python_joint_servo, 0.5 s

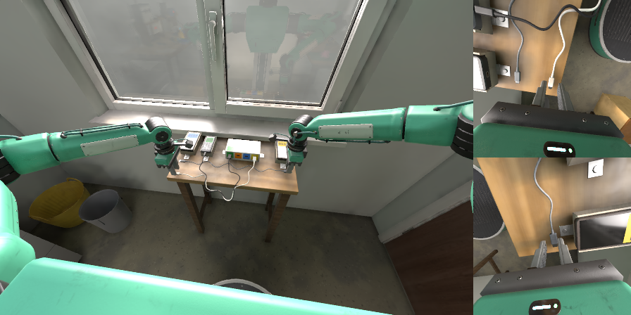R joints 101 27 -123 89 -79 63 -34, 632 -150 774, -1 -1 -100, 100 1 -1, 24. L joints 82 59 -96 105 82 -78 137, 558 332 773, 1 0 -100, -100 0 -1, 23. Torso joints 534. Base. Head 7 46. Camera 136 12 1326, 69 9 -72, 13 -99 0
right.servo_j([1.755, 0.467, -2.139, 1.551, -1.376, 1.102, -0.589])
right.gripper.move(0.024)
left.servo_j([1.428, 1.030, -1.676, 1.833, 1.428, -1.360, 2.394])
left.gripper.move(0.023)
torso.move(0.534)
base.move(0.000, 0.000, 0.000)
head.move(0.130, 0.799)

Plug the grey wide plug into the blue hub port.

right.servo_j([1.732, 0.449, -2.142, 1.525, -1.382, 1.091, -0.567])
